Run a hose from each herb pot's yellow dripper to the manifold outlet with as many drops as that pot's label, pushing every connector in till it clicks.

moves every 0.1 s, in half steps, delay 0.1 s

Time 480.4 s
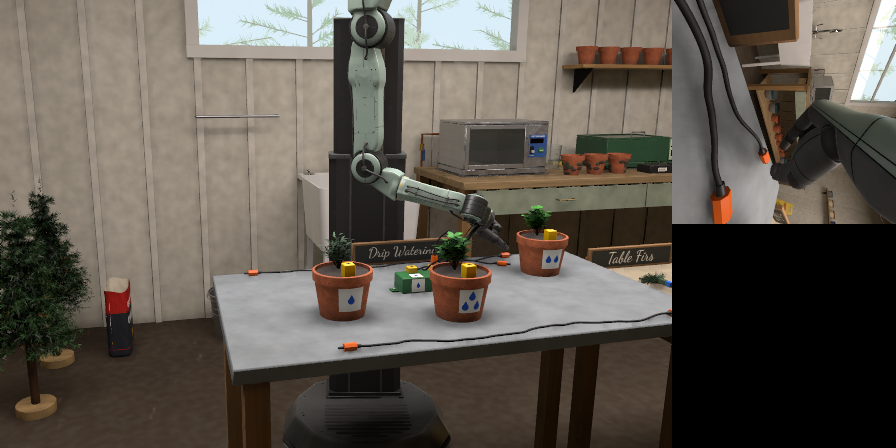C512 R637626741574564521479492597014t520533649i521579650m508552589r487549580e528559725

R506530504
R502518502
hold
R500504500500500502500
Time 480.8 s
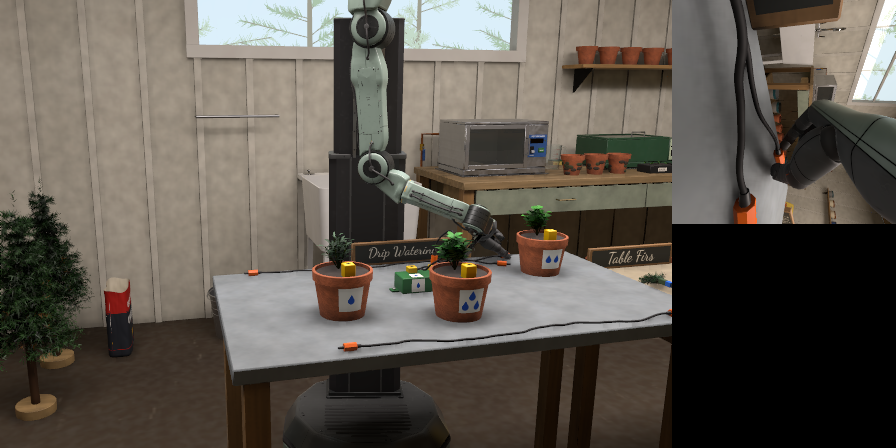C512 R639633742574564521479492597013t518533649i521579650m508552589r487549580e532559724

hold
Rt503500500
Rt503502500i500497499
R500500500t502505501i500494500
R498500500t502504500
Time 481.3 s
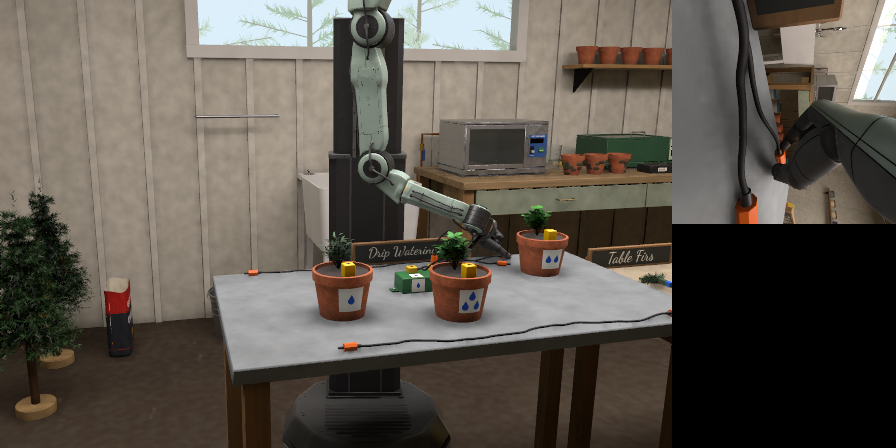C512 R639633742574564521479492598012t518534648i521578650m508552589r487549580e532559724

Rt502505500i500495500
Rt502506500i501494500
Ri501494500
Rt501501500i500498500
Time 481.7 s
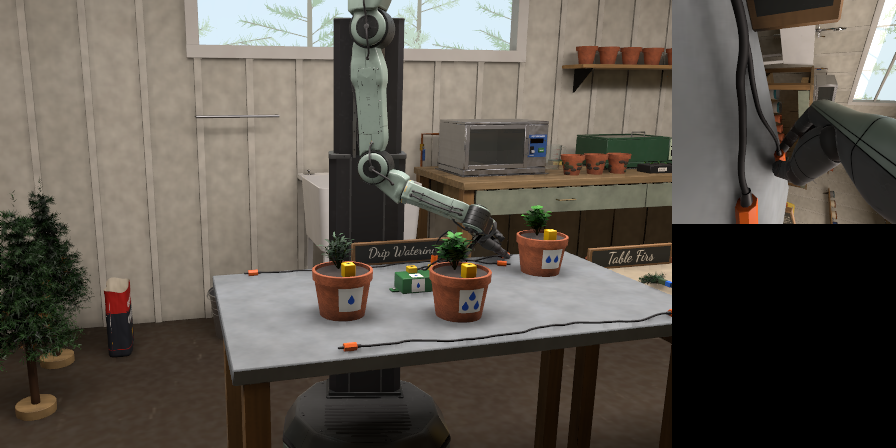C512 R639633742574564521479492597005t518538649i521572651m508552589r487549580e532559724

Rt502509497i501491497m500500499r500500499
Rt503517494i503483493m500500496r500500496
Rt505527490i505475489
R500498498t505529489i505472488m500500496r500500496
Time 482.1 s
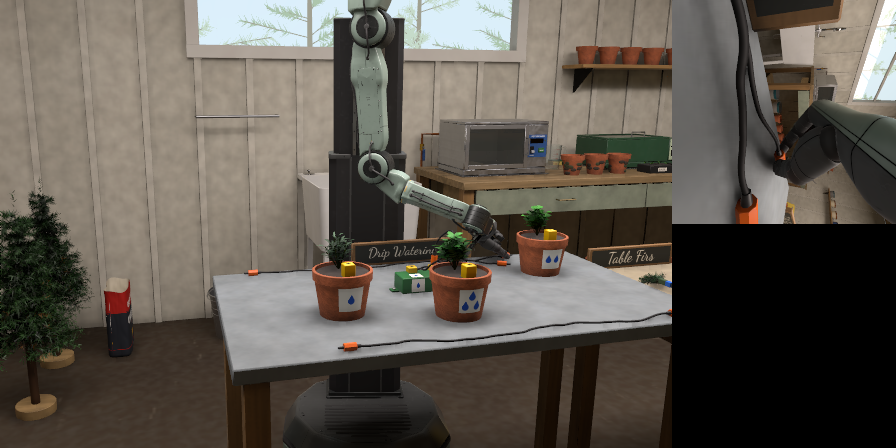C512 R639633742574564521479492597002t518539648i522570650m508552587r487549577e532559724

R500496498t504524491i503476490m500500496r500500497
R498494500t505527489i502471487m500500496r500500497
R500486500t506527490i504472488m500500496r500501497
R500484498502500504500t505520493i504480492m500500496r500501497
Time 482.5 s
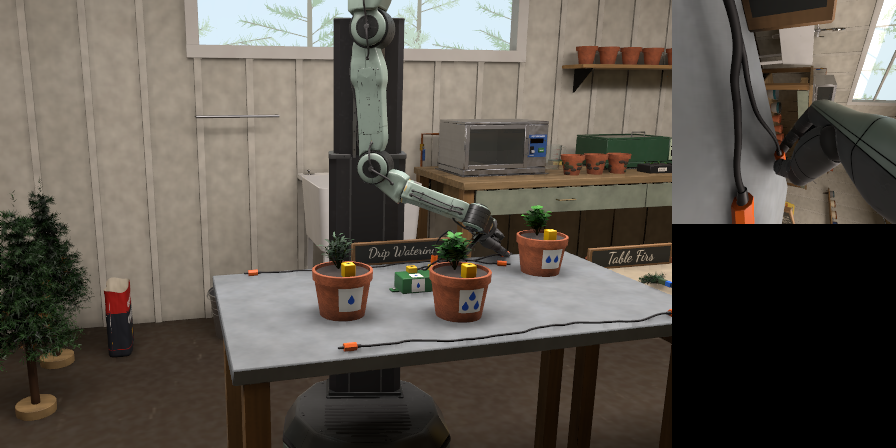C512 R639631742574564521479492597001t517540648i521570650m508552582r487549573e532559724

R498484496505502508500t505518494i503482493m500500496r500501497
R497478490511502513500m500500497r500501497
R495468482517504519500m500501497r500501497
R490460471520508524500t504521493i504480492
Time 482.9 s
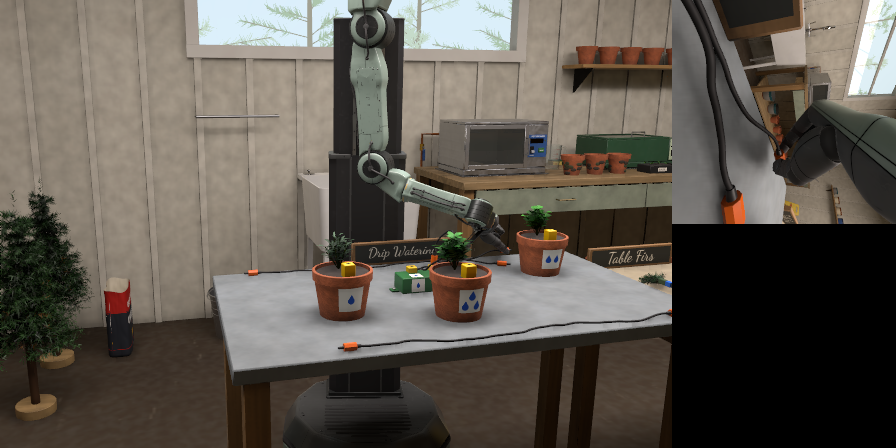C512 R638627741569568524481484597002t518540648i521570650m508553578r487550569e532559724

R483454463522510524500t504525491i504476490m500501498r500501498
R475450454524514522500t505529489i505472488
R470448444525518520500t505533487i506469485
R465448437525520518500t506536484i507465482
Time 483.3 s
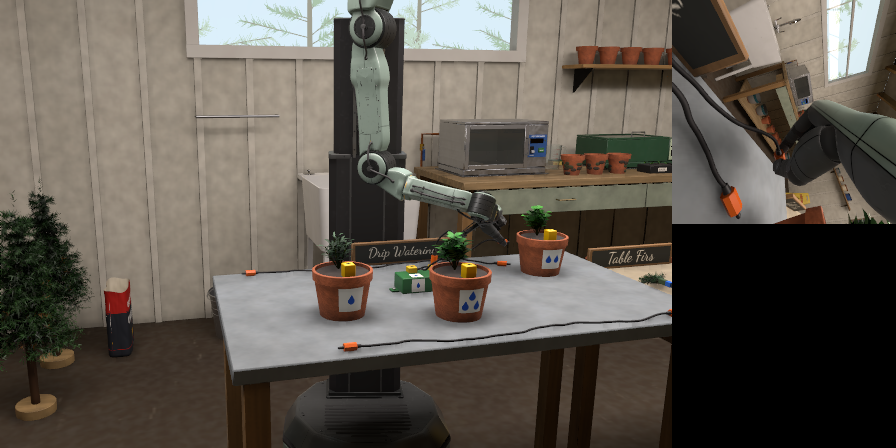C512 R633617732559575531494465594002t518540648i521570650m508554575r486551567e532559723

R459448433525522516500t507540481i508462479
R455446430523526514500
R453446430521528512500
R451446428521528512500t507539482
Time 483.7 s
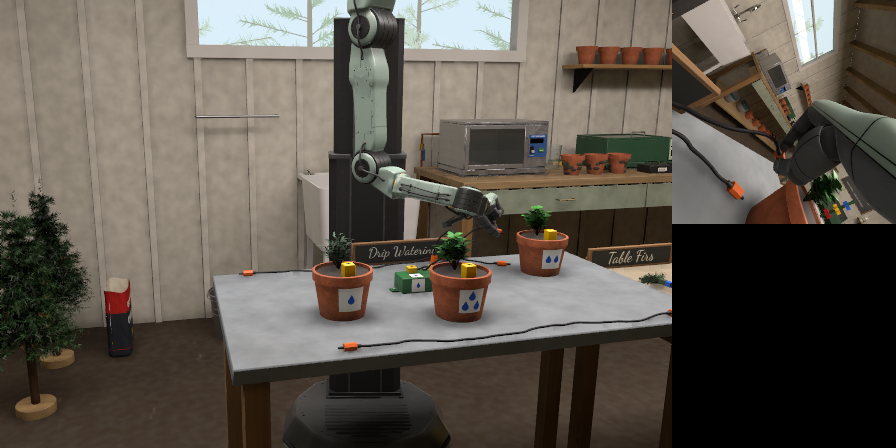C512 R624605717556575534515450585001t518541648i522570650m508554575r486551567e529559725

R449446428521528510500
R447446428521528510500
R447448430519530509500
R447450432519530509500
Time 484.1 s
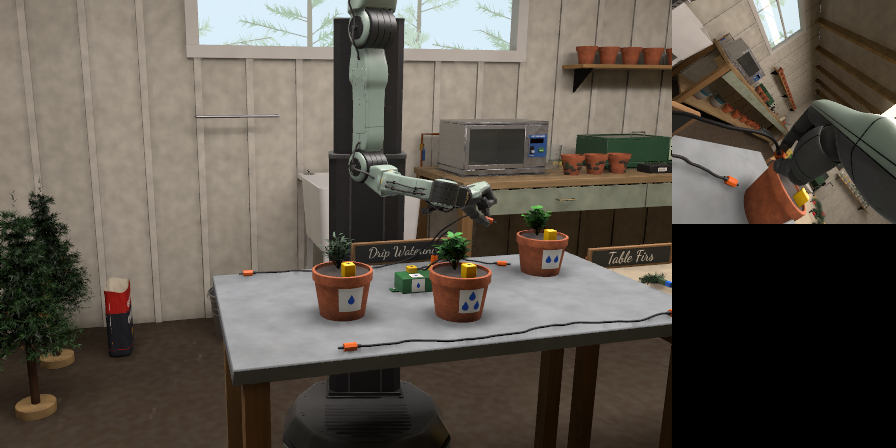C512 R612593701558574534536439570002t518541648i521570650m508554575r486551567e526559728

R445450434519530509500
R445452434517530509500
R447456436517530509500
R446458438517532509500
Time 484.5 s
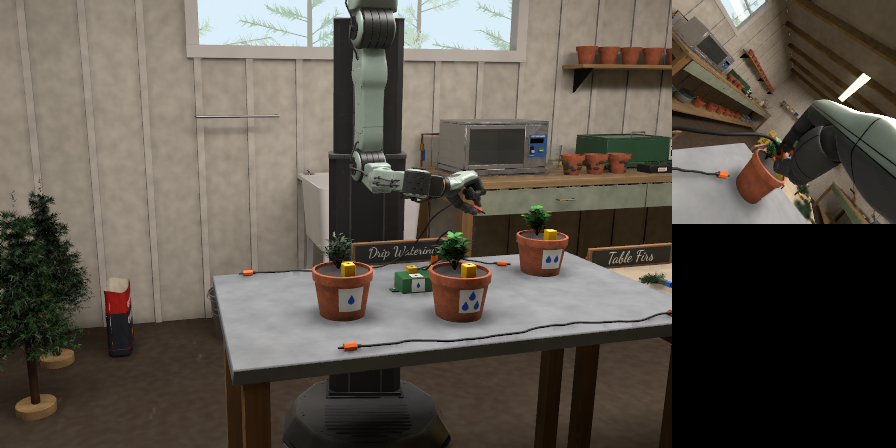C512 R600582686561573531555433551001t518541648i521570650m508554575r486551567e526559731

R446458440517532509500
R444462444517530509500
R444468446517530509500
R446472448519530509500
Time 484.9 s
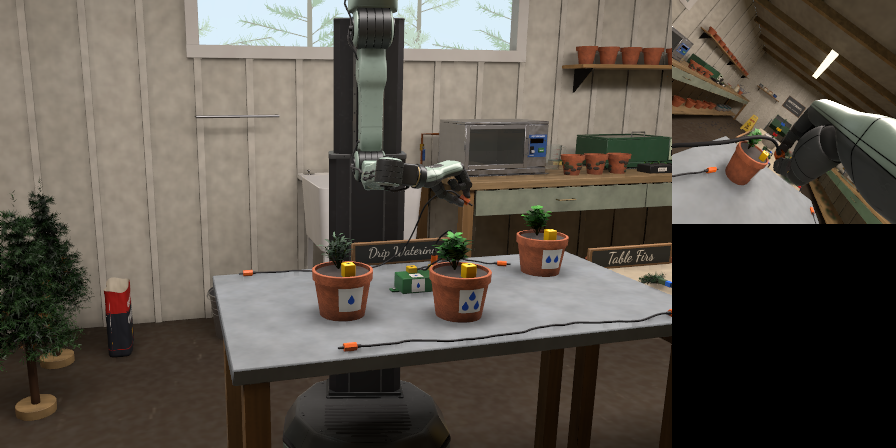C512 R588573673562574526568432527001t518541648i521570650m508554575r486551567e527559731

R447474452519530511500
R447480454517530511500
R449486458517530513500
R449492462519528513500
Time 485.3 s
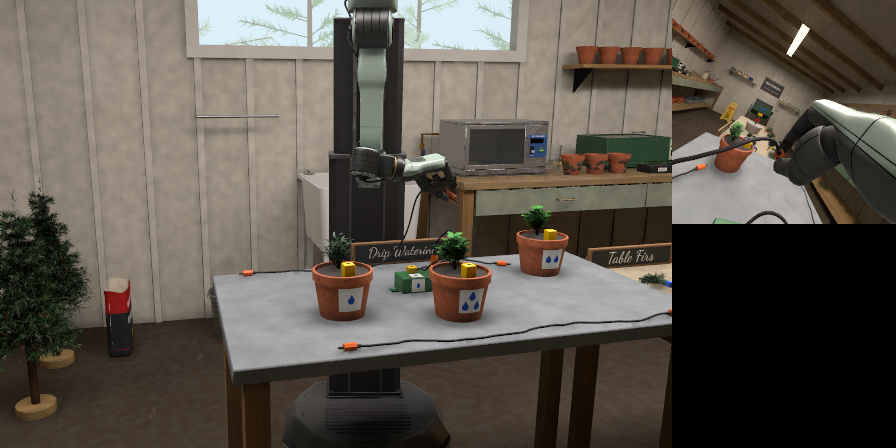C512 R576568663562575523577436501001t518541648i521570650m508554575r486551567e528559729

R451500464521528514500
R452508468521526516500
R452518472521524516500
R453528478523524518500
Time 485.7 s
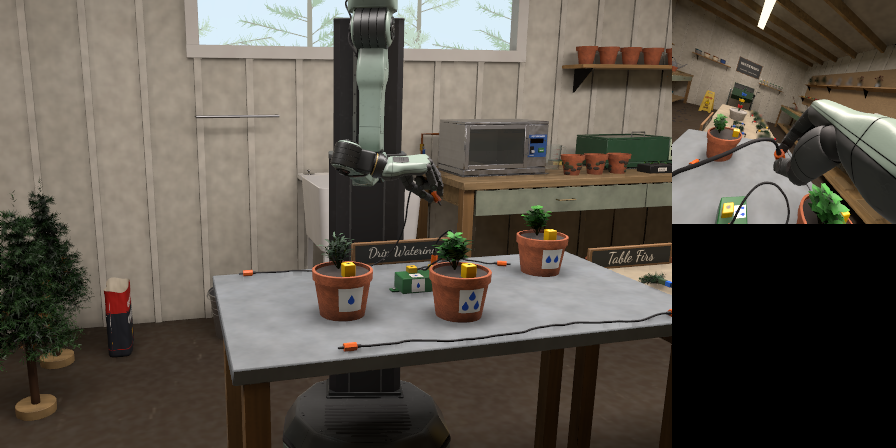C512 R565569656558578523581447475001t518541648i521570650m508554575r486551567e528559727

R457536483525522518500
R463548487525518518500
R467558489527516520500
R470568494526512522500
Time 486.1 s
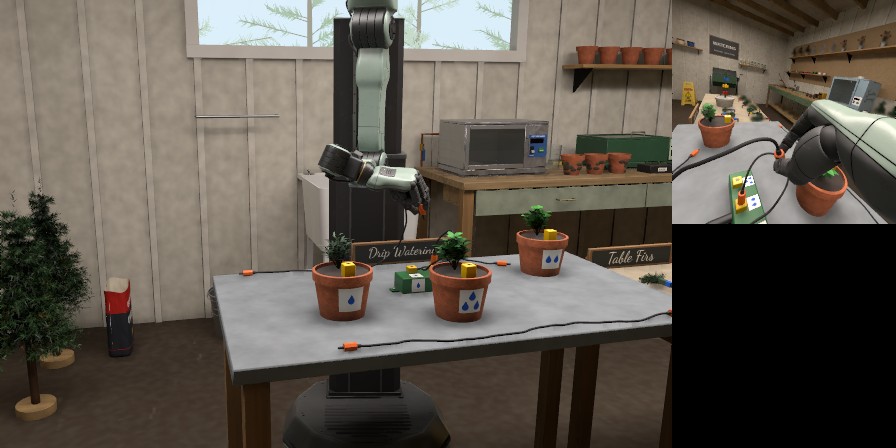C512 R556579652552580530581464454001t518541648i521570650m508554575r486551567e528559725

R476576496527508520500
R482578499529504520500
R486578499529502520500
R492568499523500516500
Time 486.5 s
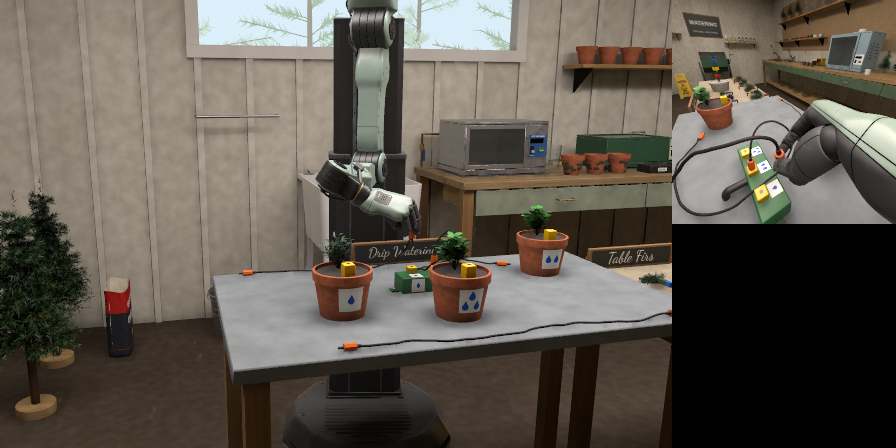C512 R550595652542579545582488444001t518541648i521570650m508554575r486551567e527559722

R496554500519498511500
R500536500513498509500t508539482
R500520498506498506500
R500508500502500504500t508536483i507464481
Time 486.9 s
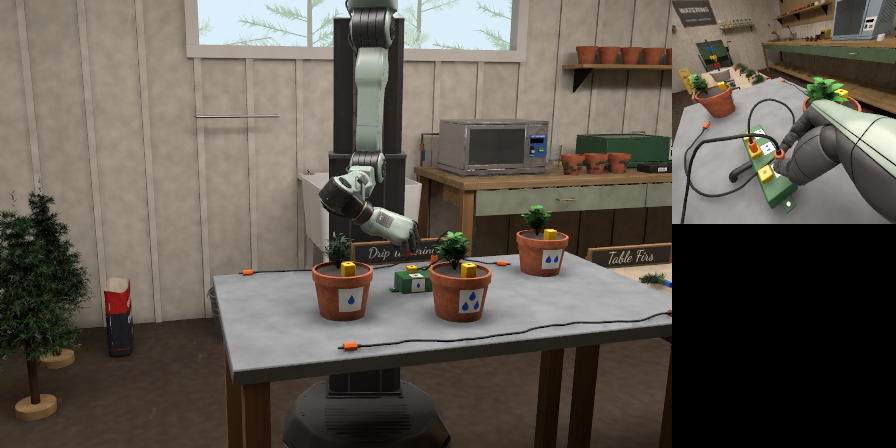C512 R549606653536575556583502444002t518541648i521570650m508554575r486551567e525559717

R500502500t507530488i506470486m500501499r500501499
Rt506523492i504477490m500501498
Rt505517495i503482493m500501499
hold
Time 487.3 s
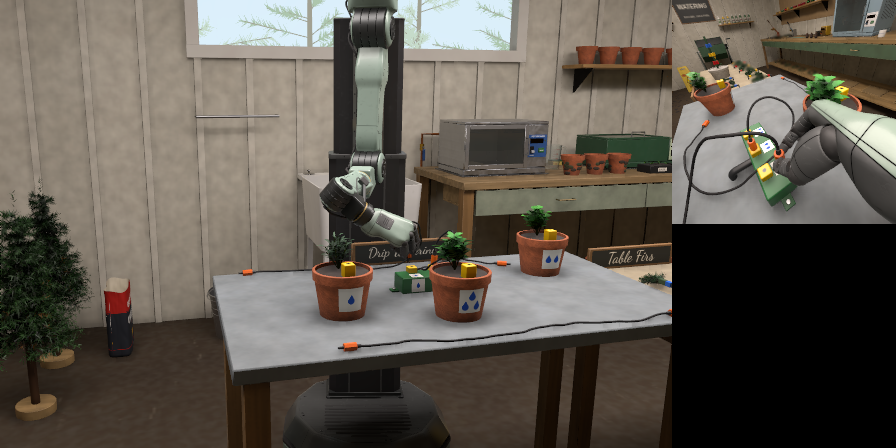C512 R549606653535575556583503444003t519540648i521570650m508555574r486552566e525559716

Rm500500501r500500501
hold
hold
Rt503519494m500499501
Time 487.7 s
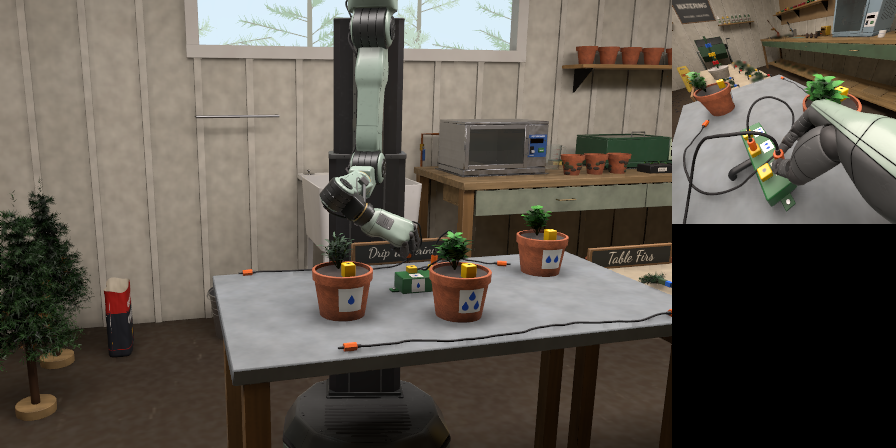C512 R549606653535575556583503444004t520539649i522570650m508555575r486552567e525559717

hold
R502502506
R503504512498500498500
R508506525498500496500
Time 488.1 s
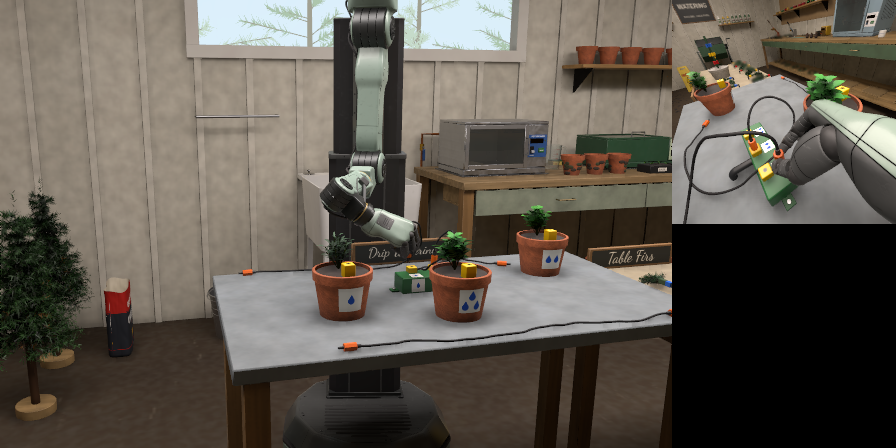C512 R550607653535575556583502444003t520539649i522570650m508554575r486552567e525559717

R511510535498500496500
R511514537498500496500
R508514527498500498500
R507512515
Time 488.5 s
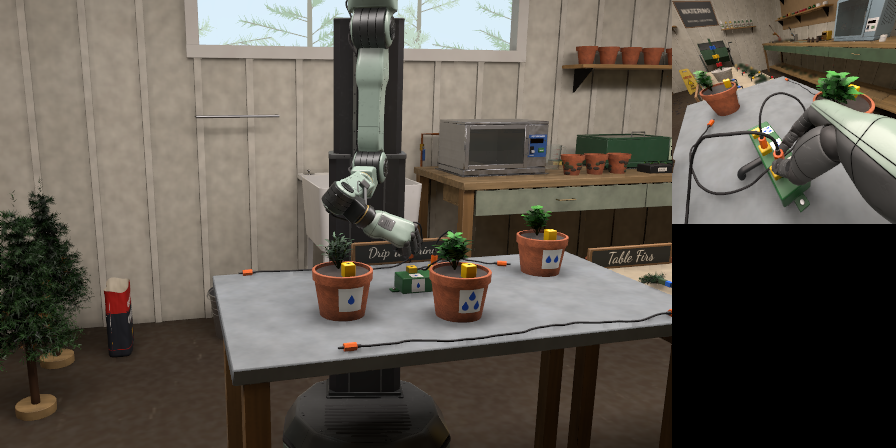C512 R552609660537575555583499444003t520539649i522570650m508554575r486552567e527559724

R508512507
R506512502t502519494
R506510502
R504508500
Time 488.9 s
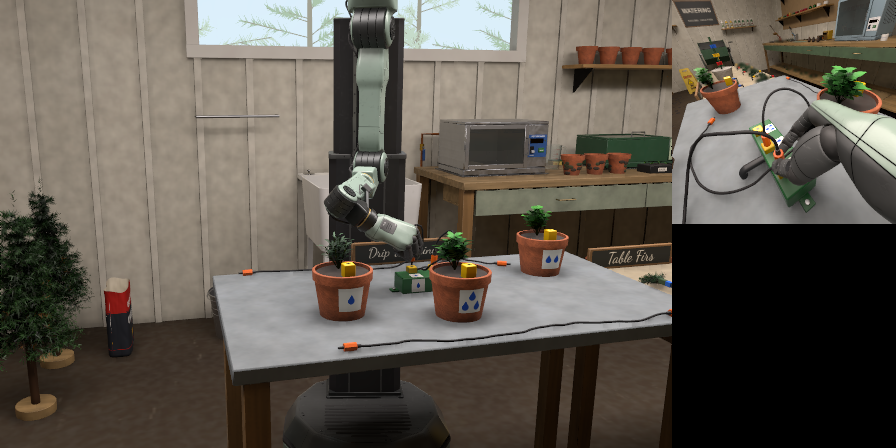C512 R553612662537575554583499444003t520539649i522570650m508554575r486552567e528559726

R502510500
R498512500
R498514500
R500514500t502524492i503479492
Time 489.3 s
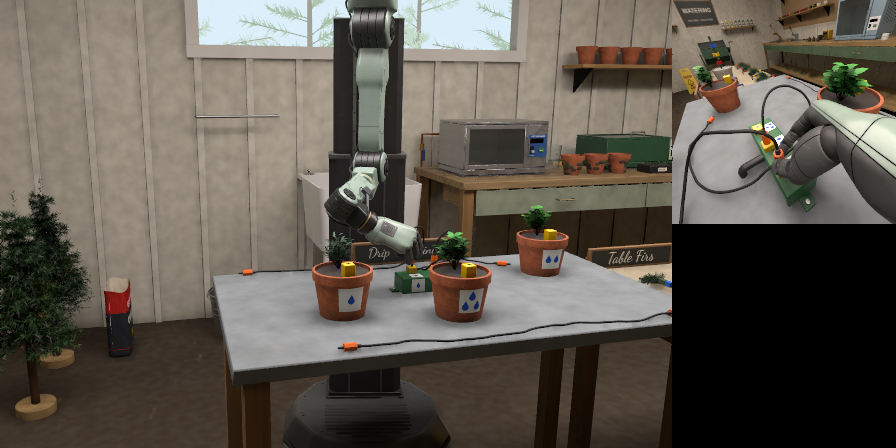C512 R553614662537575554583499444003t520539649i522570650m508554575r486552567e528559725

Rt502528489i504475489
Rt502532487i505471486
Rt503535485i506467484
R502504502t503539482i505462480
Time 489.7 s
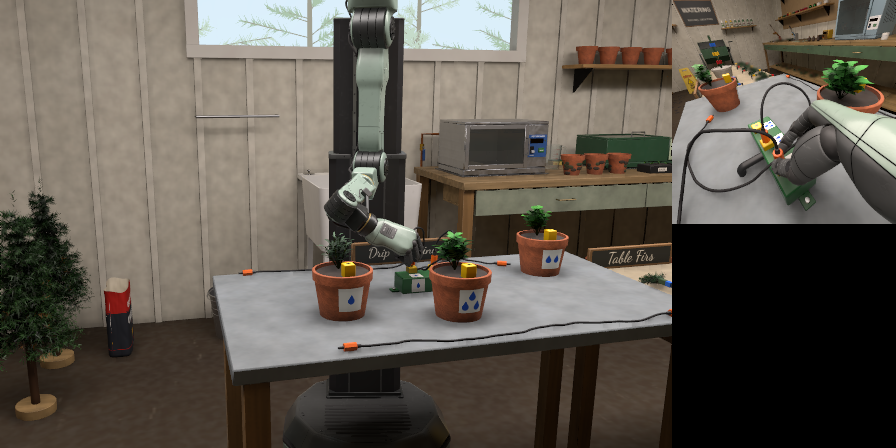C512 R553615662537575554583499444002t521540648i524570650m508554575r486552567e528559725

Rt504540481i506462479
hold
hold
R500532500t505541480i508460478
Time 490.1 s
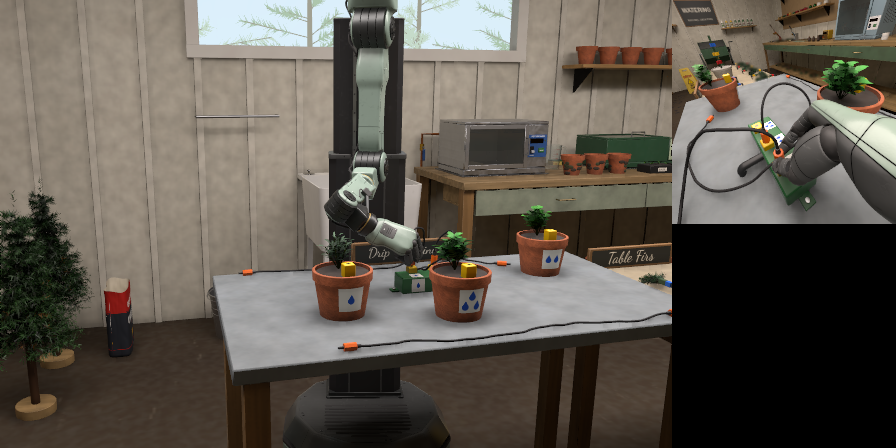C512 R553615662537575554583499444002t520541648i522570650m508554575r486552567e528559725

R500556502t505542480i508459477
R500548504500500500500t504542479
R502534506t501542479
R506516506
